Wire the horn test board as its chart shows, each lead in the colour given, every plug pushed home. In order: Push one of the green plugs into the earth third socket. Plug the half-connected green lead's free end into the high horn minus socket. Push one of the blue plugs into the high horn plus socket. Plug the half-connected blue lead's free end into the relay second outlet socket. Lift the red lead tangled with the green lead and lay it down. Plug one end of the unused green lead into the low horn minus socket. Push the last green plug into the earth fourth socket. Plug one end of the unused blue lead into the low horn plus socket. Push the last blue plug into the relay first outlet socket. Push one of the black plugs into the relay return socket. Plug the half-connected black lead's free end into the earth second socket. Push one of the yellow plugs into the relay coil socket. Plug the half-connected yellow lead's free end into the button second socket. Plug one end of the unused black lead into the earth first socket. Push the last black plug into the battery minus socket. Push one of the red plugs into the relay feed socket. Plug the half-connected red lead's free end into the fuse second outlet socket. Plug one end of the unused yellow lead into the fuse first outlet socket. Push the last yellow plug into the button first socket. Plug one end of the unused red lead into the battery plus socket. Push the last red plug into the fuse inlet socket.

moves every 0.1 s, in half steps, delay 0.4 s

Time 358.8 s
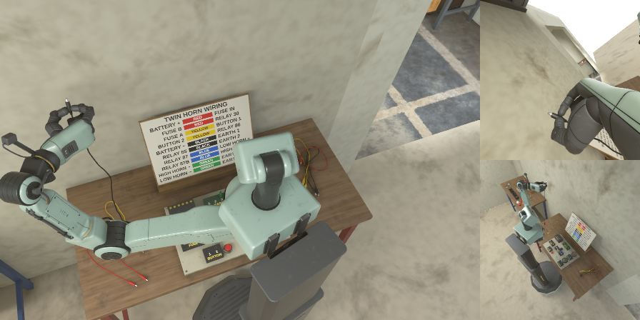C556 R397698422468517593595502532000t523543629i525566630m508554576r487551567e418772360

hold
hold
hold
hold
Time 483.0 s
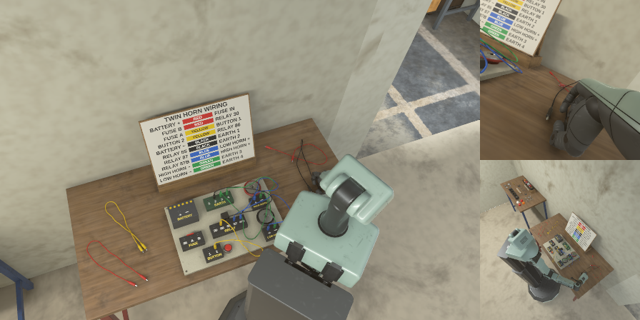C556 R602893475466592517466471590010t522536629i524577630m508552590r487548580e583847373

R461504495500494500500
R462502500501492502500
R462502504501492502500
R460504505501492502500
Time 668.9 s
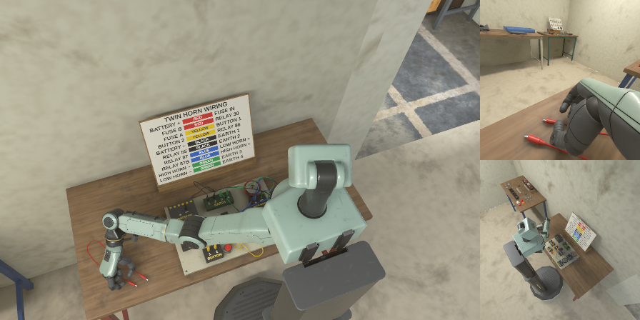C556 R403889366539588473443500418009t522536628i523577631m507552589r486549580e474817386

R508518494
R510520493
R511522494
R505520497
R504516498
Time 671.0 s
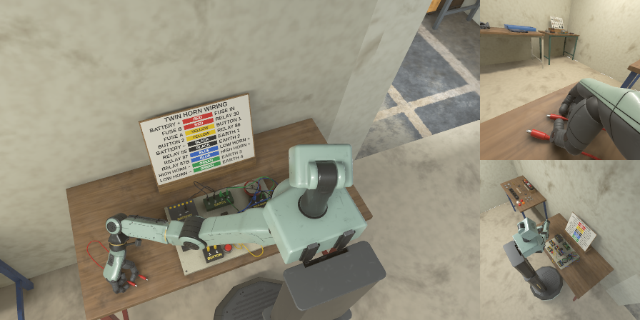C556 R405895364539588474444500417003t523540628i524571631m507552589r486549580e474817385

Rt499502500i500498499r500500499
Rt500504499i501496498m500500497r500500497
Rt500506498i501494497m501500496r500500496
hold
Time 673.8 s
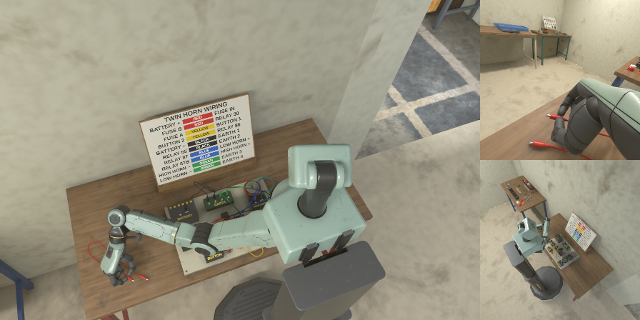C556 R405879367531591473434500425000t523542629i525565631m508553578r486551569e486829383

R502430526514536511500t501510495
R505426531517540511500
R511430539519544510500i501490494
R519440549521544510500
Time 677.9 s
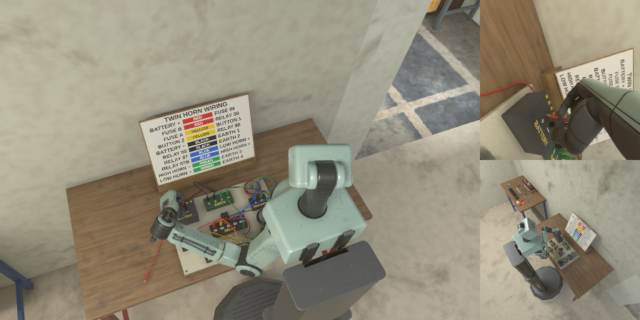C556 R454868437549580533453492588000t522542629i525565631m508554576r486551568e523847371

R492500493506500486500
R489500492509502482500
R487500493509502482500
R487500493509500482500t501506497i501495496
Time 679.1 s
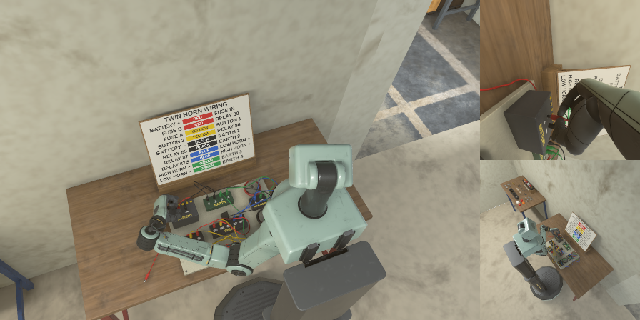C556 R451868435568561542453492588000t522542629i525565631m508554576r486551568e512844371

Rt504519489i504481487m500499501r500500501
Rt505523487i504478484
R503502496t505524486i502477483r500501500
R503502494501500497500t505520489i504479485m500501499r500501499
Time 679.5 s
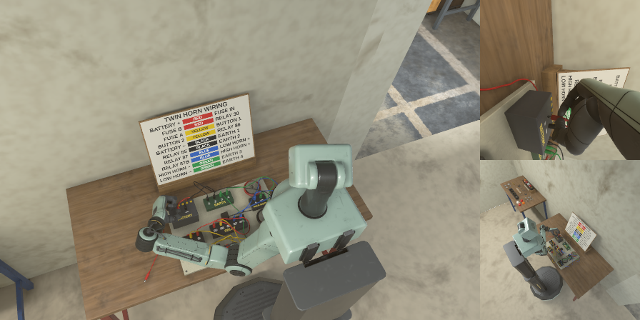C556 R451868435568560542452492588000t521542629i525565631m508554576r486551568e512844371

R502502499502500495500t504516492i503483488m500501497r500501497
R499502503503502494500t504512494i503486491
R501504502503502494500t504515493i503484489m500500499r500500499
R504506498t504517491i503482487m500500501r500500501
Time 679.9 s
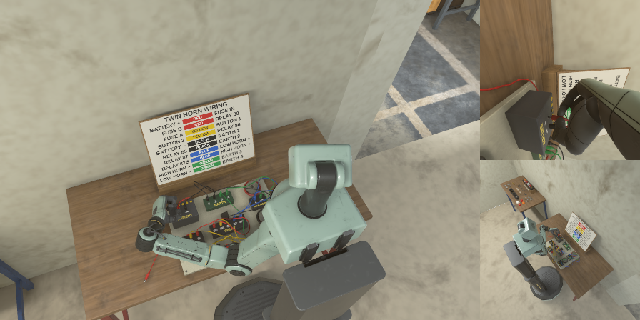C556 R451868434568560542452492588000t521543629i525566632m508553577r486552568e513845370

R500506500t505519490i504480486
R497506504t505521488i504478484r500499501
R500506500498498501500t506524486i506477482
R503506496497498504500
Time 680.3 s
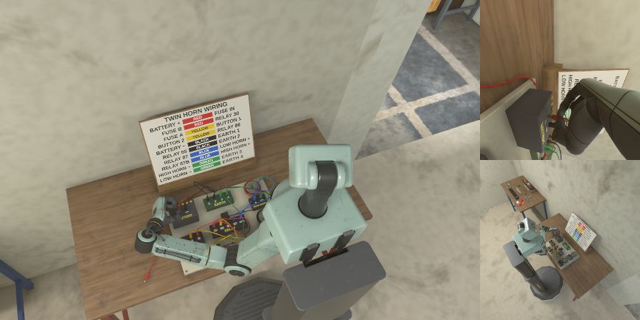C556 R451868435571556543453492588000t522543629i525566632m508554574r486552566e511844370

R500508500497500506500
R498508505497500506500
R498508501
R500508496
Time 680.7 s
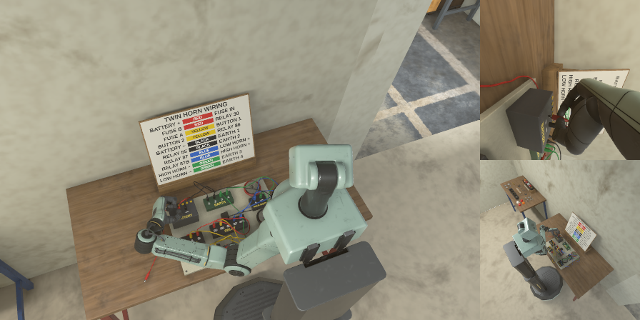C556 R451868434570557543452493588000t521543629i525566632m508554575r486552567e512844370

R499508498
R497508504
hold
R500508500
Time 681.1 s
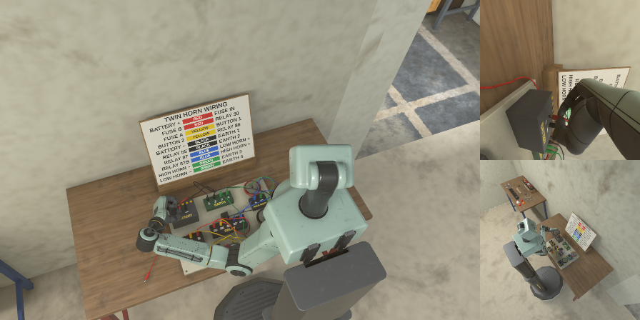C556 R451868434568560542453492588000t521543629i525566632m508554575r486552567e513845370

hold
hold
R501508497
R500508496
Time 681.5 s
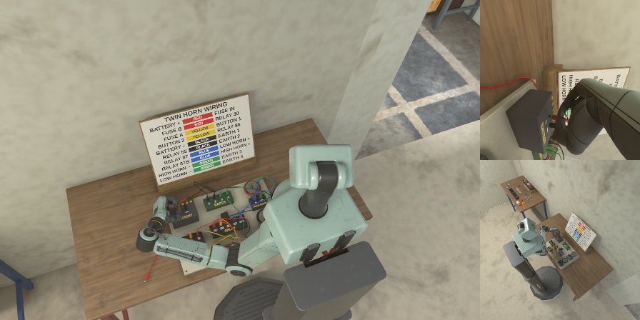C556 R451868435568560542453492588000t521543629i525566632m508554575r486552567e513844371

R498508501
R496508505
R498508501
R503508496
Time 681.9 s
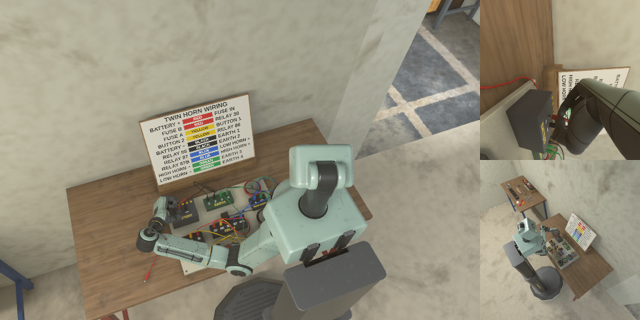C556 R451868434568560542453492588000t521543629i525566632m508554575r486552567e513845370

R500508500
R497508504
hold
R500508500
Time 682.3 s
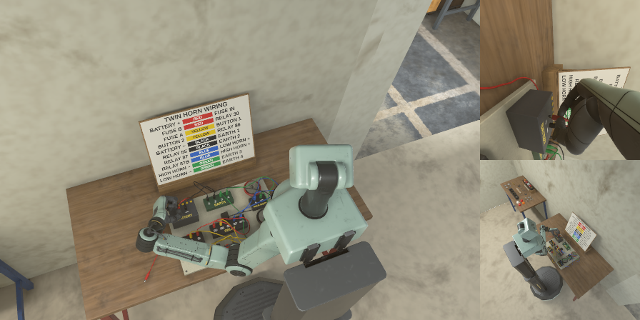C556 R451868434568560542453492588000t521543629i525566632m508554575r486552567e513845370

hold
hold
R497512499t507523487
R497516499
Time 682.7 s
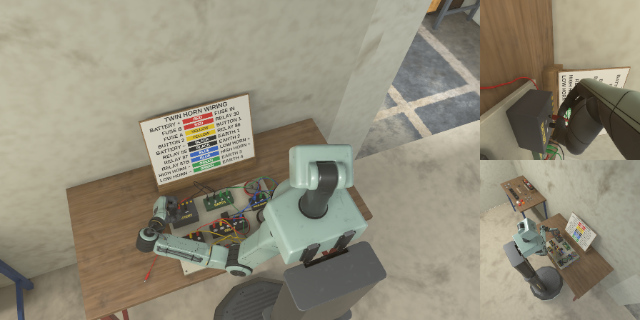C556 R451868435568560542453492588000t521543629i525566632m508554575r486552567e513844371

R499518498
R502520499
R503522501
R503522501t505523486i506477483
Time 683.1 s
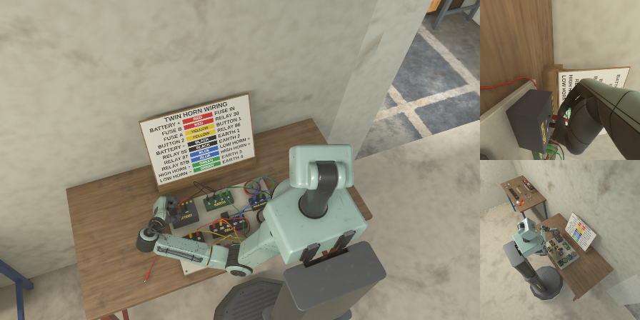C556 R451868434568560542453492588000t521543629i525566632m508554575r486552567e512844370

R501524502
R496524502
R497522499
R498516496
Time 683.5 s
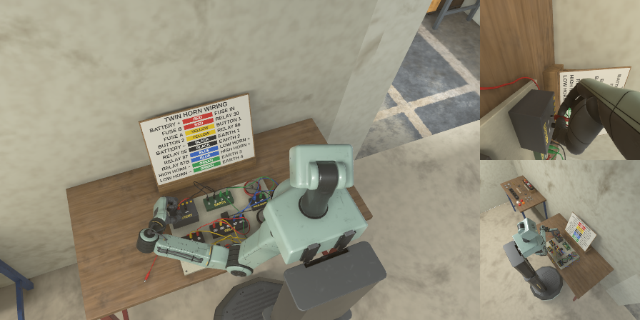C556 R451870435568560542453492588000t520544628i525566631m508554575r486552567e513845370

R499514498
hold
hold
R500506500
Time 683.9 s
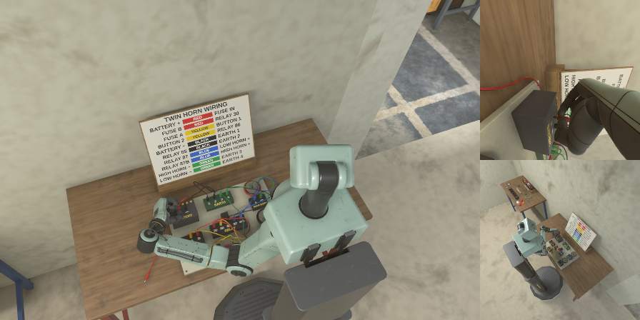C556 R451871435568560542453492588000t518544628i525566632m508554575r486552567e513845370

R500498500
R500496500
R500496500
Rt506521487i505478484
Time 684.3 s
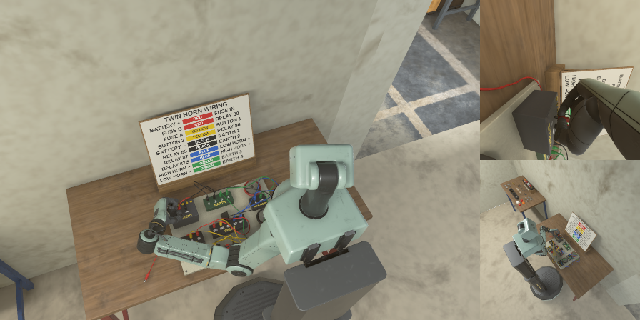C556 R451871434568560542453492588000t518544628i525566632m508554575r486552567e513845370

Rt505518490i504482488m500500499r500501499
Rt504513493i503486491m500501498r500501498
Rt504511495i502488493m500500499r500501499
hold
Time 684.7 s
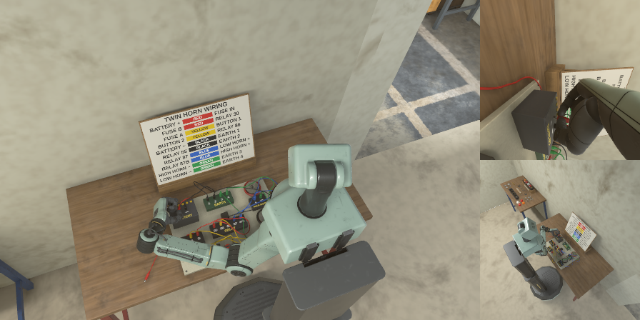C556 R451871434568560542453493588000t519544628i525566632m508554575r486552567e513845370

Rt503511494m500499501r500500501
hold
R500502500
R501506497
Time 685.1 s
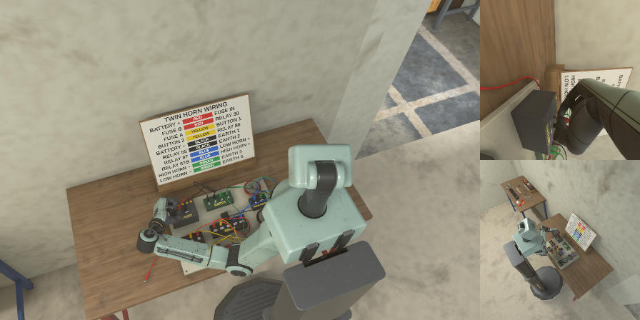C556 R451871435568560542453493588000t520543629i525566632m508555574r486553566e513845370

R503508496
R504510500t502512493i503487492m500500501r500499501
R504514503t502515492i503485491
R499518503t503517491i504483489
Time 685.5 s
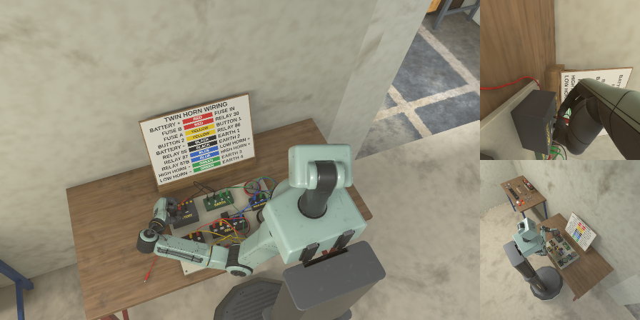C556 R451871434568560542453493588000t520543629i525565632m508554575r486553567e513845370

R496518500t504519490i504481487
R496514497t507521488i505479485
R498510496t508522487i505477483
R501508497
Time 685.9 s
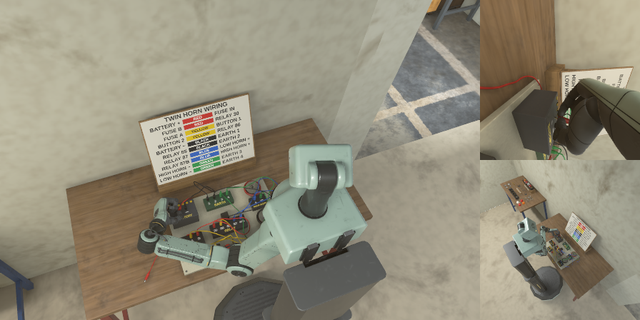C556 R451872435568560542453492588000t518544628i525566632m508554575r486552567e513845370

R502508499t509522487
R502508499i505478485
hold
hold
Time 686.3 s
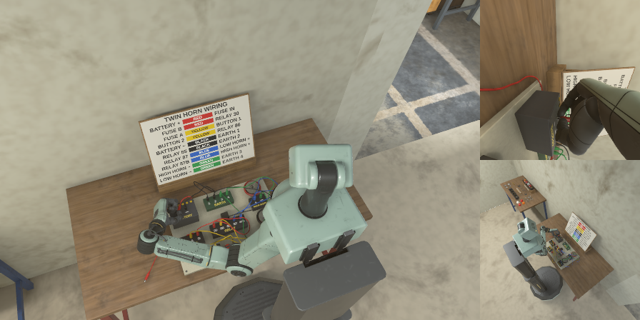C556 R451873434568560542453492588000t516545627i525565631m508554575r486552568e513845370

R502502499
R500498500
R500496500
R500494500t509521488i505480486
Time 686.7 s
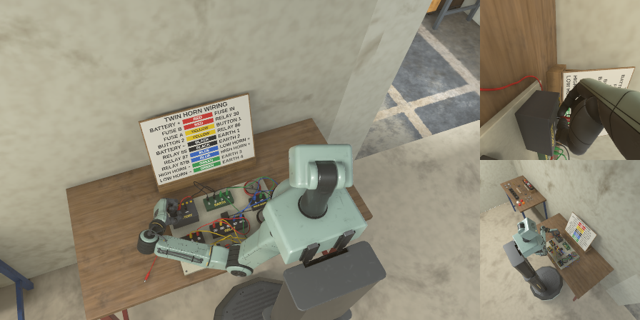C556 R451873434568560542453492588000t516545627i525565631m508554575r486552568e513845370

Rt508517490i504484489m500501499r500501499
Rt508513493i503487492m500501498r500501498
Rt507510495i502490494
Rm500499500r499500500
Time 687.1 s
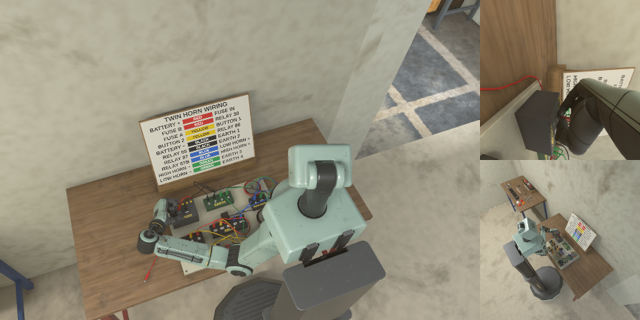C556 R451872434568560542453493588000t516545628i525564631m508554575r486552568e513845370

Rm500499501r500500501
hold
hold
hold
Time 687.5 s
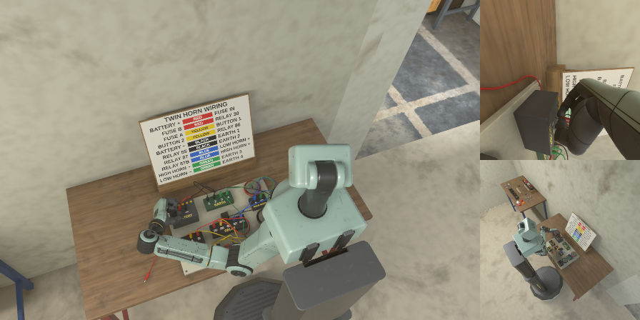C556 R451872434568560542453493588000t519543628i525564631m508555574r486552566e513845370

hold
hold
Rt503512494m500500501r500499500
Rt503510495i502492495
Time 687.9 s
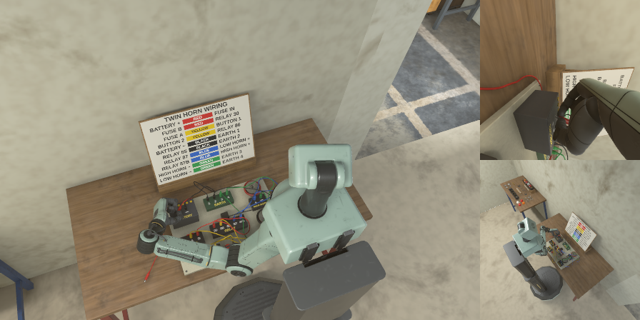C556 R451872434568560542453493588000t520543628i525565631m508554575r486553567e513845370

R500492500t502509496i501493496
R500486500t502508496i501494497
R500482500t502507496
R500484500i501494497
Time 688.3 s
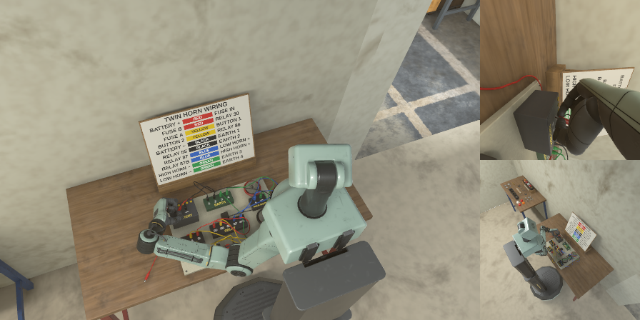C556 R451872434568560542453493588000t520543628i525565631m508554575r486552567e513845370

R500490500t502506497
R500496500i501495497
hold
hold
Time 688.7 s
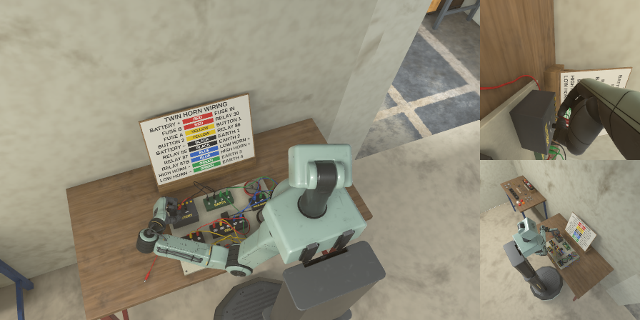C556 R451869434568560542453493588000t519543628i525565632m508554576r486552567e513845370

R499496498i501495498
R497492499t502505497
R494486497
R489480497498500501500
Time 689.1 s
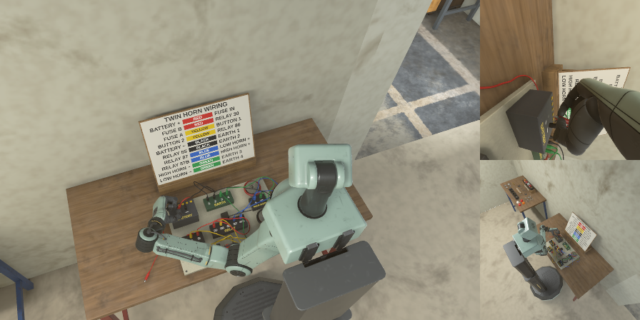C556 R451868434568560542453493588000t519543628i525565632m508554576r486552567e512844370

R479478499495500507500
R468482503489500514500
R453486509484500522500
R444492513479500529500
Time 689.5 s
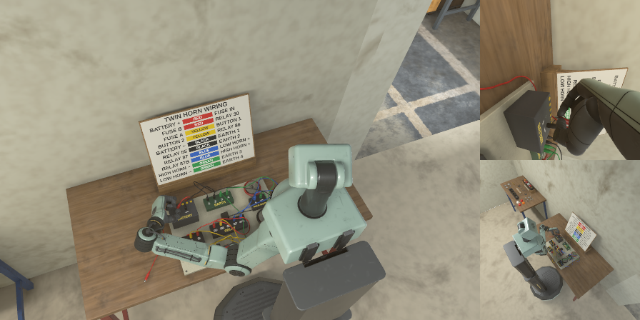C556 R449865434568560542453493588000t519543628i525565632m508554576r486552567e511844371

R439496516477502534500t502506497r500500501
R439498516476502537500t502507497i501494497
R439502513476500537500t502508496i501493496
R440508511478500536500t502509496
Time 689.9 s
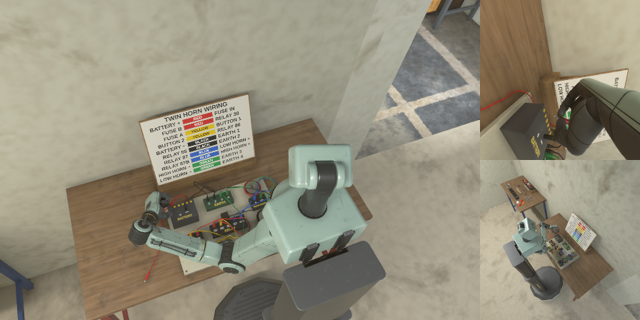C556 R439863435557575534454496588000t520543628i525565632m508554576r486552567e505841373

R444522504481502537500t502510495i502492495
R448532500481502537500t502511495i502491495
R451540496483500536500
R452544494484500535500
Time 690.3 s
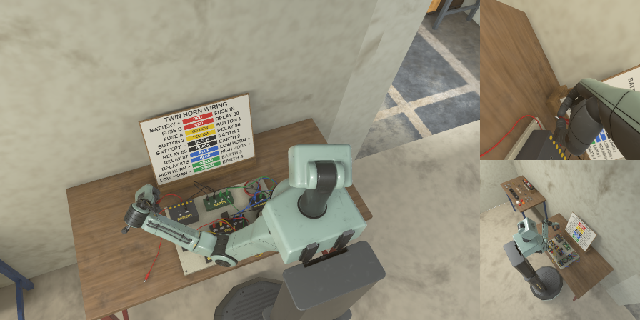C556 R425864437536592518455499589000t519543628i525565632m508554576r486552568e500838378

R452548491484502535500
R451548492484502535500
R452546491484500535500
R455546492484500535500
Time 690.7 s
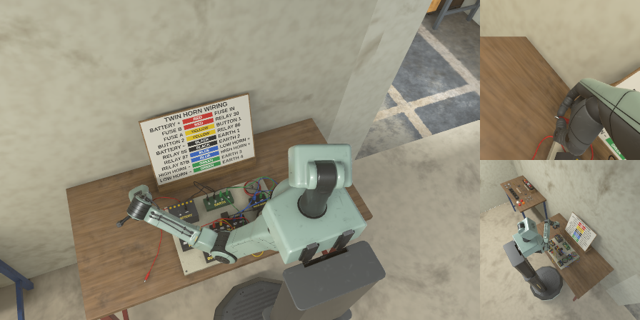C556 R412873436511599505456500590000t519543628i525565632m508554576r486552568e501839380

R463544494488500529500
R470542495491500522500
R481538494495500516500
R491536496497500511500
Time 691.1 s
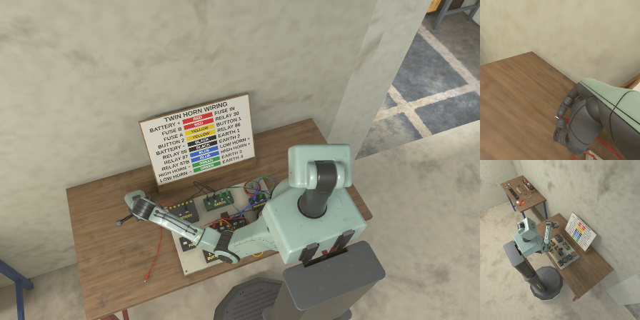C556 R400882434486599493457501590000t519543628i525565632m508554576r486552568e504840381

R496532497t502509495i501492495
R497528499499500503500t502506497i501495497r500500499
R497520499499500503500t502505498
R497512499
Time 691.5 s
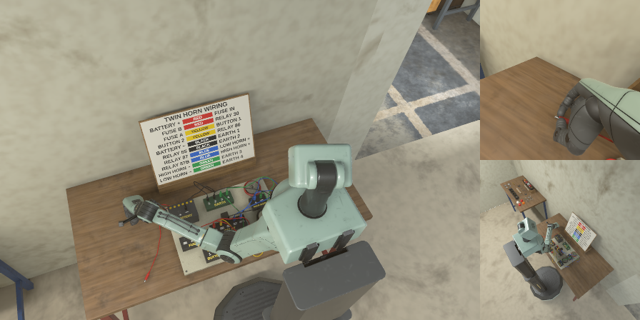C556 R395890432474596488457500590000t519543628i525565632m508554576r486552568e506841381

Ri500495498
R502502499r500500501
hold
Rt502506497i501495497
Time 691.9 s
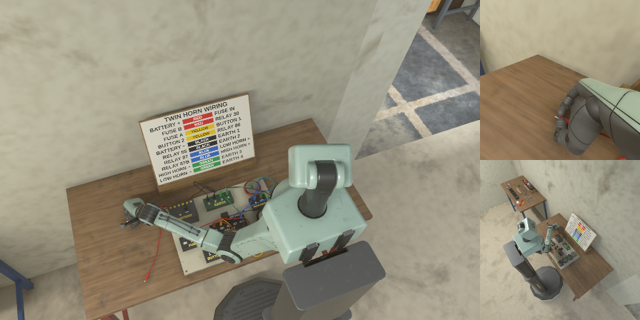C556 R394895432472595487457500590000t519543628i526565632m508554576r486552567e506841381

Rt501505498i501496498
Rt500502499i500499499
R500502500t500499500i499500500
Ri500501500
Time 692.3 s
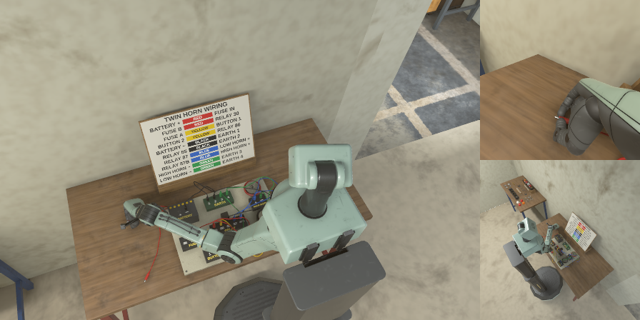C556 R394895432472595487457500590000t519543628i525565632m508554576r486552568e506841381

Rt500499500i500501500
Rt500499500i500502500
Rt500496500i499503500
Rt501492500i499509499m500499504r500499503
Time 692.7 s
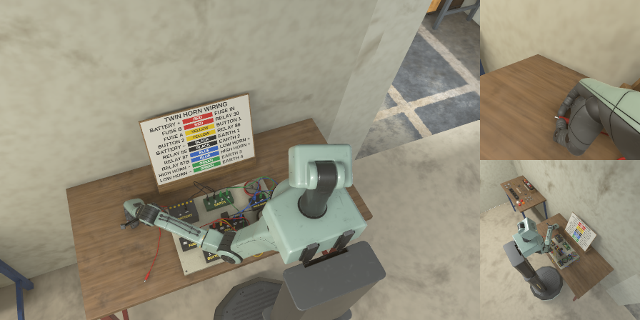C556 R394895432472595487457500590000t519542628i525566632m508554576r486552568e506841381

Rt503489502i499511499m500499507r500497507
Rt503490501i499507499m500500507r500497508
Rt503493501m500500507r500499507
Rt502497500i500499500m500500506r500500505
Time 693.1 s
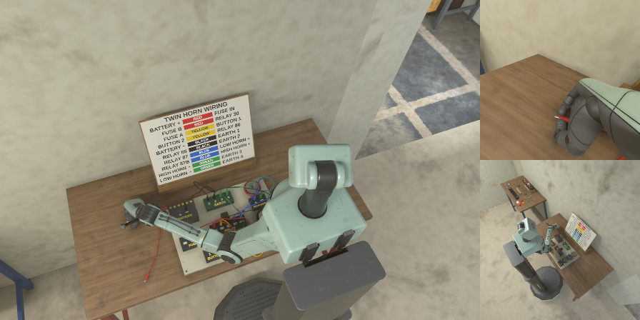C556 R394895432472595487457500590005t520538628i524570631m508554577r486551569e506841381

Rm500499505
R500494500t500501500
R500488500t499504500
R506482503498500505500t499505500
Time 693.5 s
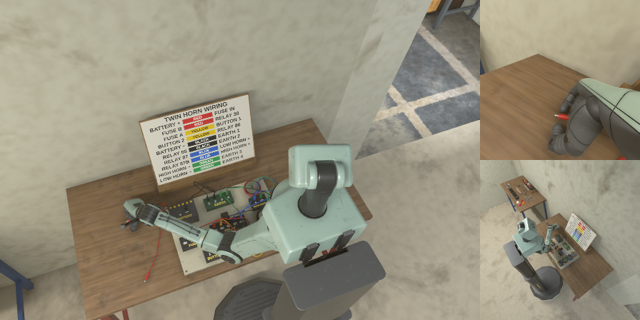C556 R394895432472595487457500590017t523529629i523577630m508553586r486549578e506841381

R515478508496500509500t499505500
R526480511492500515500t499504500
R531484513491500518500m500500501
R529490512493500517500
